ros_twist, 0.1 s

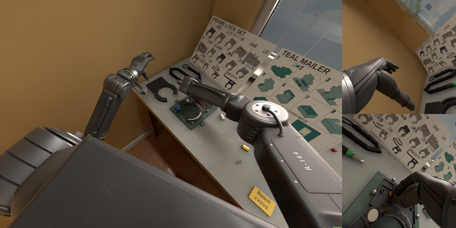R 594 68 813, 5 -3 -100, 83 -56 6, 4, tips 12 28 105, 21 44 106, 5 46 105, -9 36 47, -18 35 43. L 520 312 997, 70 0 -71, -71 -1 -70, 81, tips 13 10 103, 18 -89 104, 3 -90 105, -11 -90 102, -24 -88 86. Base. Camera 117 30 1366, 49 22 -84, 40 -91 0

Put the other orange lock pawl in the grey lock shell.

right_twist: {linear: {x: 0.000, y: 0.000, z: 0.000}, angular: {x: 0.00, y: 0.00, z: 0.00}}
right_gripper: {position: 0.003}
right_thumb: {thumb_x: -0.005, thumb_y: -0.040, thumb_z: 0.010}
right_index: {index_x: 0.005, index_y: 0.026, index_z: 0.006}
right_middle: {middle_x: 0.000, middle_y: 0.021, middle_z: 0.005}
right_ring: {ring_x: 0.000, ring_y: 0.000, ring_z: 0.000}
right_little: {little_x: 0.000, little_y: 0.000, little_z: 0.000}
left_twist: {linear: {x: 0.000, y: 0.000, z: 0.000}, angular: {x: 0.00, y: 0.00, z: 0.00}}
left_gripper: {position: 0.081}
left_thumb: {thumb_x: 0.000, thumb_y: 0.000, thumb_z: 0.000}
left_index: {index_x: 0.000, index_y: 0.000, index_z: 0.000}
left_middle: {middle_x: 0.000, middle_y: 0.000, middle_z: 0.000}
left_ring: {ring_x: 0.000, ring_y: 0.000, ring_z: 0.000}
left_little: {little_x: 0.000, little_y: 0.000, little_z: 0.000}
cmd_vel: {linear: {x: 0.000, y: 0.000}, angular: {z: 0.00}}
